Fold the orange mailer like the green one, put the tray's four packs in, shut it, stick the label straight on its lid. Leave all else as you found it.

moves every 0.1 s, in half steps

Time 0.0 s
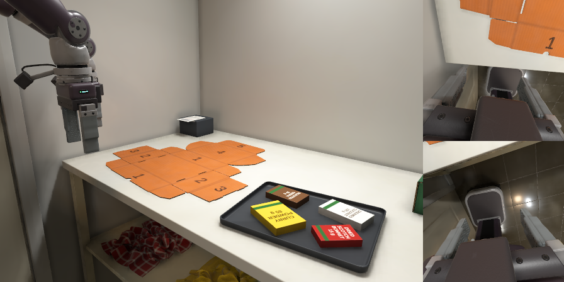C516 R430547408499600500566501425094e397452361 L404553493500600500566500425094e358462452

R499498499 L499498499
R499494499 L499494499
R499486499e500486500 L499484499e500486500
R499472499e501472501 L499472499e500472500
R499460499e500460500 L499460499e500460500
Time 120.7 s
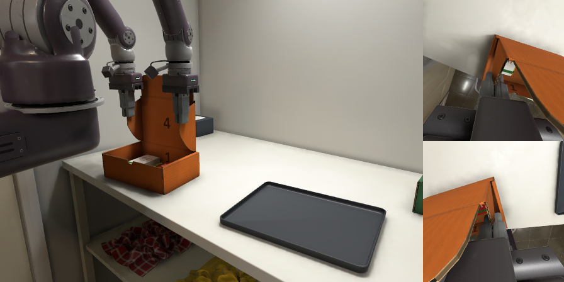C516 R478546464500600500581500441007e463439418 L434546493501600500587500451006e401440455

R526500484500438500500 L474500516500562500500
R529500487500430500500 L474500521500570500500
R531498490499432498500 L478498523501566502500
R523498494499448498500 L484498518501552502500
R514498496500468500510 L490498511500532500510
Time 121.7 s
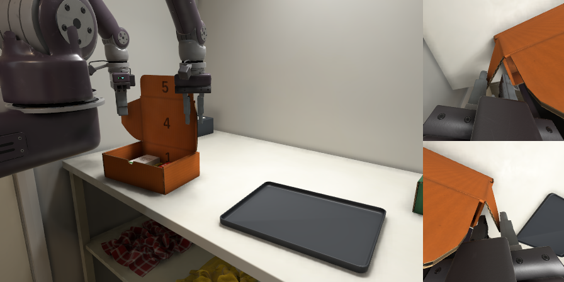C516 R487546461500600501600500502025e467439416 L428546500501600500540500408025e397440458

R499462498509502496500 L499464498506498495500
R504454500516512506500 L500454504503488483500
R510456502524522518497 L499456512496476471497
R517476508527534534500 L500474520483466462500
R521498512527540545496 L503496525471458456496
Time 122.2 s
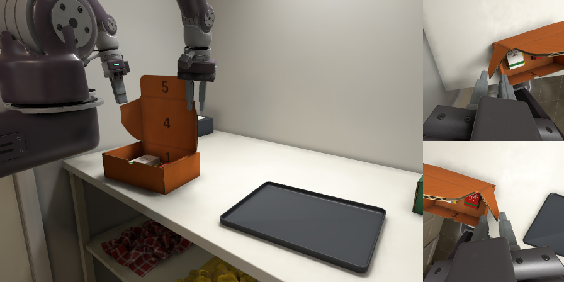C516 R488537462491598517598512487022e470432408 L428537502520598499553489416022e390435457

R525508515529544548500 L504508529466456454500
R526508514529544548496 L503510531468456455496
R523504512527540545500 L501506526472460458500
R519502509523532536497 L498502521477466464496
R515502504516524526500 L499500516484476474500
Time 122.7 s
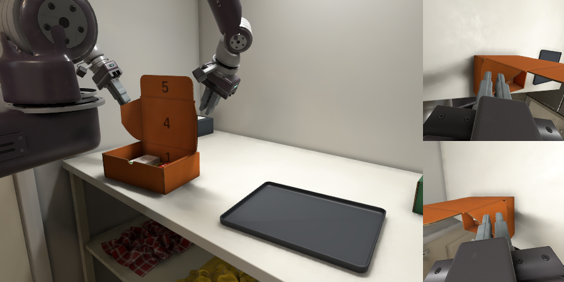C516 R495539466466581547575554462011e484440404 L429538510558581489566446448010e380443468

R510500502510516517497 L501502511488484483497
R503500503 L500500504
R500500500503502501497 L499500498499498498497
hold
hold
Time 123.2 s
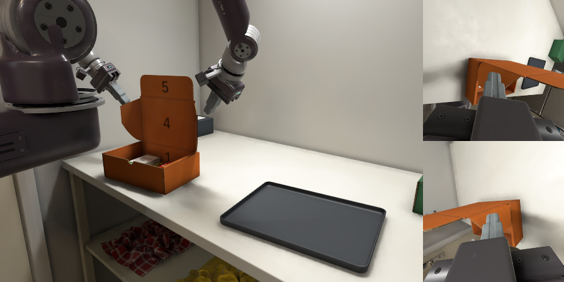C516 R497539466464576554568561459000e486442403 L429539511564576489565439456000e378446470

hold
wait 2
R499498498
R494500501 L504500494
R484506509 L515506489
R473512517499500503500 L526510484
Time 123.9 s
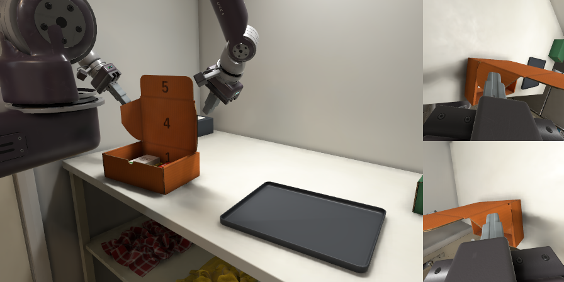C516 R495540467463576554568561460000e486442404 L430539510564576489565439455000e379446470

R466514522 L534512478500502500500
R464508523 L534510478
R468502517 L528504480
R476500511 L521500484
R482500508 L514500487
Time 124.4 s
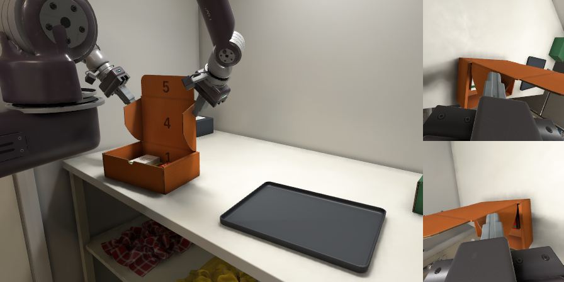C516 R488542472463576553567562459000e482443408 L438542506564576489565439455000e384446468

R488500503 L509500491
R490502498 L503502492
R485506487 L494504481
R475510470 L482510466
R466516460 L477514454497500499500
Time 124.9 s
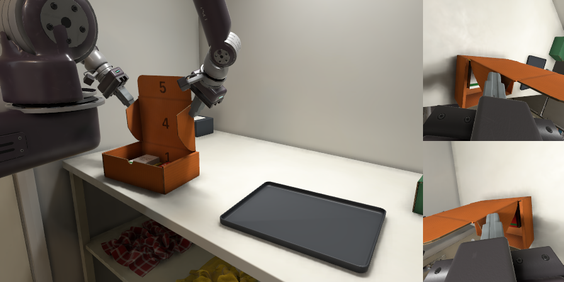C516 R485542470463576554567562459000e481442407 L437542502564576489565439455000e383445466

R465520457 L475518450
R466526459 L475524450
R466530460 L476530452
R467534462 L477534455
R471538465 L480538456
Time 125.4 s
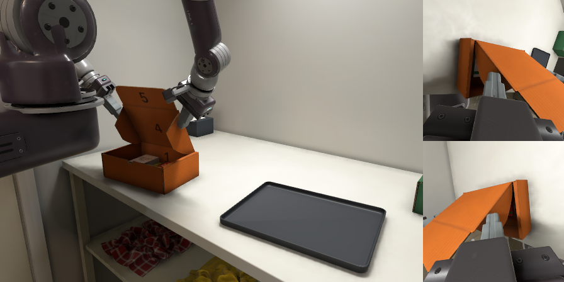C516 R478549459464576554567561459000e480443404 L430548491565576489565438455000e380445463

R472542467 L482542460
R474546472 L483546464
R477546478 L487544471
R481542482 L489542476
R485530487 L494530481
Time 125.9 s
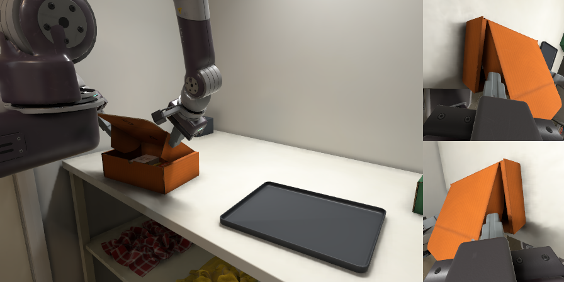C516 R473560451463576553567561459000e481450404 L425560484564576489565438456000e379452465

R490514493 L497514488
R496496500 L503496497
R501480506 L505480502
R505470511 L509470509
R507464515 L512466512
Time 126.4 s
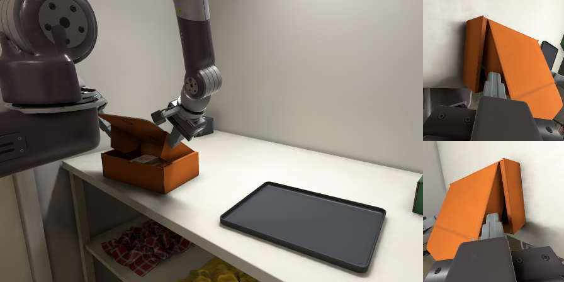C516 R473558452463576553567561458000e481448404 L425558484564576489565439456000e379450464

R507466516 L513466514
R506468517 L513468514
R508474514 L508474514
R511482504 L501482511
R513490494 L491488509
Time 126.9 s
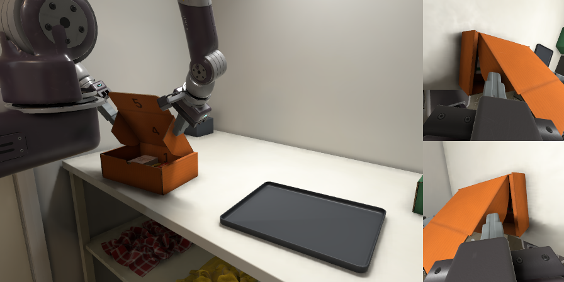C516 R476551455463576553567561459000e480444403 L427551488564576488565438456000e380446463

R517492488 L483492510
R521490484 L481496515500502500500
R522486481 L482500524
R519470483 L499508540500506500500
R509446485 L526518563499512503500
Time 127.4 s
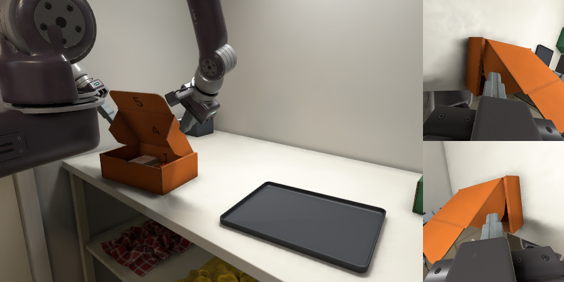C516 R481547452463576553567562459000e482441399 L424551494564576487564438454000e377448467

R496422486501498497500 L548528577497514503500
R482404490504496494500 L560536583497516503500
R463392495509492487500 L562542568499512503500
R441390501515486480500 L560546539
R420404512517484479500 L553546515
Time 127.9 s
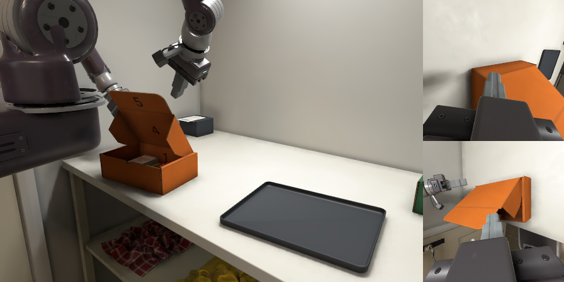C516 R475523451468576557575557467000e466423386 L439562512559577477560439449000e387467479

R405428532514486483500 L547542501
R400456556510492489500 L542540490
R398482575e466498522 L536536483
R403496577e477506541 L530530480
R411500569501498502500e479510545 L523524478
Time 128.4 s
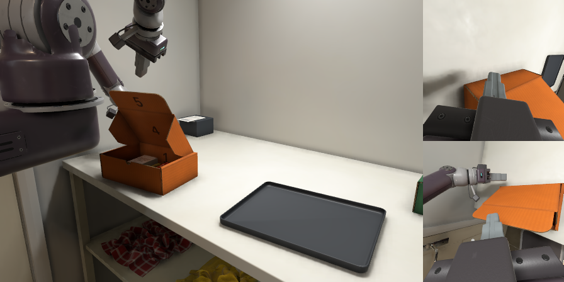C516 R450513466471575560582551475000e452419385 L449572510559577478560439449000e394477479

R428500550e481510535 L516518482
R451498533e487508526 L511510486
R473496517e493506514 L507504492
R489498505e497504508
Re500502504
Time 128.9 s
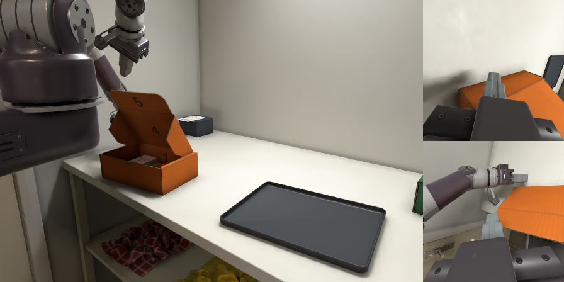C516 R438513474471575560582552476000e448421391 L452576507560577478560439449000e396479478

hold
R499498498
R496504495 L496498495
R491512489 L491498489
R485522482 L486498484501500502500
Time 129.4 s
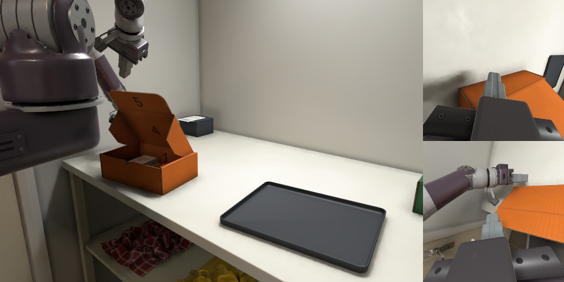C516 R438515473470574560582552476000e448422391 L451575506560577478560439449000e396478478

R482530480503500501500 L485500481
R482534480 L486498484
R488530483
R492530486 L498498495
R492528486
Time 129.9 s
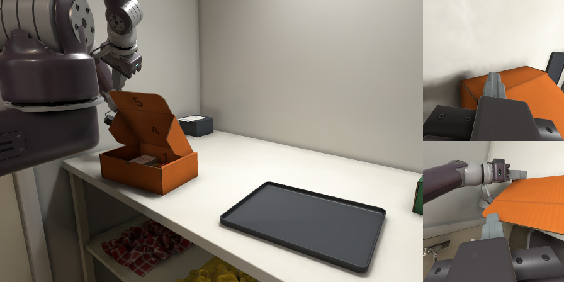C516 R434523469470574561582552476000e447427390 L449576504559578479561440448000e395476477

R490526483e497514503
R488530479e497512508
R486534480e497512512
R486540480e495516513
R488548483e497522523
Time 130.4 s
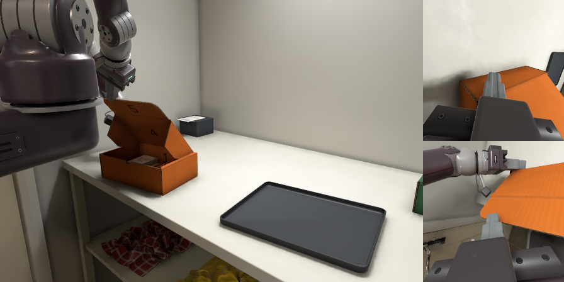C516 R430530463470573561582553477000e446429391 L449575504559578479561440448000e395476477

R491560489e498530534
R495570498
R501570506
R503556507498500501500
R503542507495500502500
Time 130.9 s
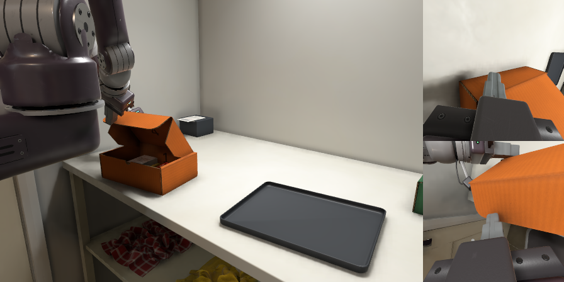C516 R429546462469574560581553476000e446439400 L449575504559578479561440448000e395476477

R504526505495500502500
hold
hold
R499498498500502500500
hold
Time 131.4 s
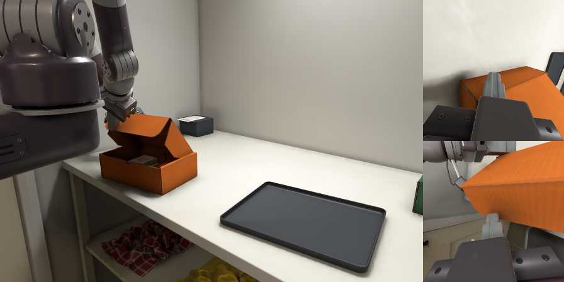C516 R430549463468575558581553475000e447442403 L449575504559578479561440448000e395476477

hold
hold
R496490491504500498500 L496500495
R491482484506500495500 L496496495
R486476480 L496474491501500497500
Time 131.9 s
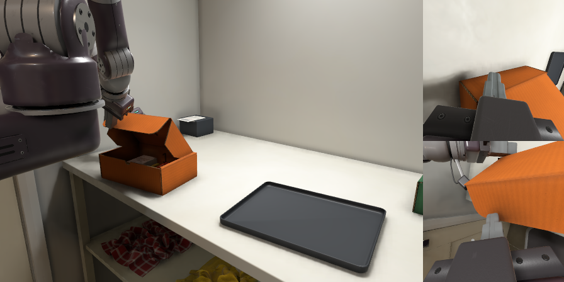C516 R429547461470574560582552476000e446440400 L448575503559578478561439448000e395476477

R486472478 L495444489503500497500
R490478483502500499500 L490416478506502493500
R493488490 L483404462507502490500
R498494495 L471422447503502492500e477418464
R499498498 L466450441e478438471
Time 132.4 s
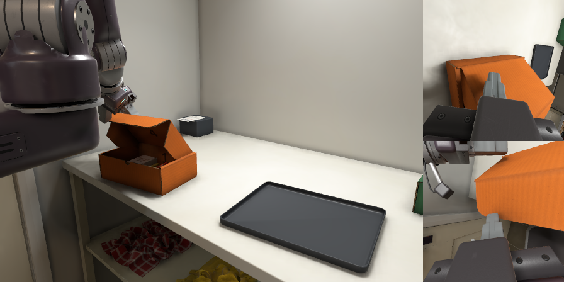C516 R427543458471574561582552476000e444437395 L444555494564575481556438445000e390457470

R499516498 L473484455
R498536496498500501500 L483508473
R499548498496500502500 L490514483
R503552503495500504500 L492512486
R507550510490500507500 L495510489
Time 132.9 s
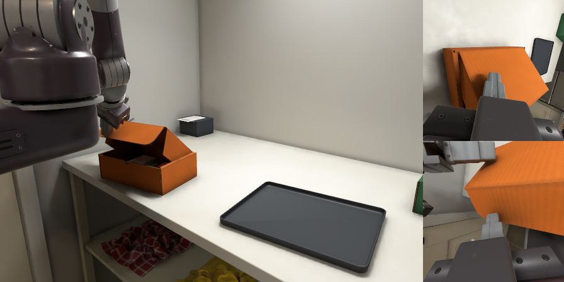C516 R427554458468575558581553475000e445444402 L440556489564574481556438445000e388454467

R511546515484500509500 L495510489
R517542523484500509500 L495512489
R519540527484500509500 L495514489
R513536518490500507500 L493516490
R506532504 L492522488
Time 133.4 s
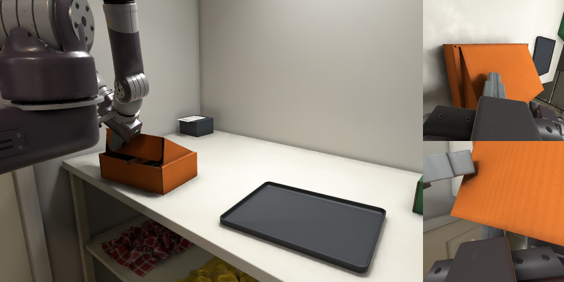C516 R430566463462579547577556468000e450453415 L439559487564574481556437445000e388455467

R495516489 L492524488
R491500480504502498500 L492524488
R492488468505502496500 L495520489
R499480459505500496500 L496518491
R512474450504500498500 L498516495
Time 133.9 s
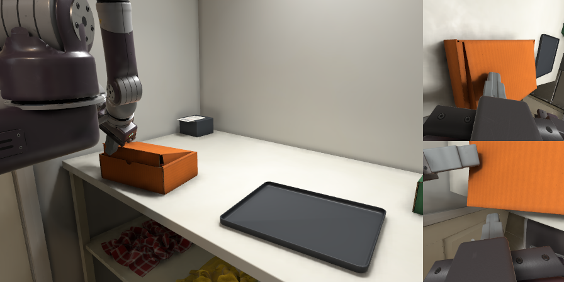C516 R429565455464579550578555469000e449452411 L438565485564574481556437445000e388459468

R529472447 L498518495
R543472450 L498518496
R550472455 L498516496
R556472459 L499514498
R558472463 L499514498
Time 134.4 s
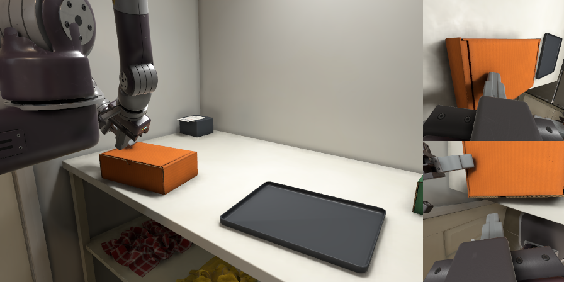C516 R441557443463578550577556469000e457445402 L438568485564574480556437445000e388462469

R559474466499500498500
R564474466 L497500499
R566476466 L494482501
R567478465 L489466505
R553484471 L489462505
